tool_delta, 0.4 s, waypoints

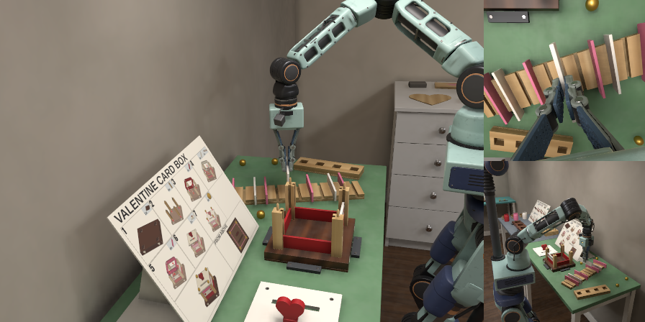R 103 526 1160, 0 100 0, -100 0 5, 5. Base. Camera 1464, -2 40 92, 100 6 0

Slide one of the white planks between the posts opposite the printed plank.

R627511395500500519495 B500500500
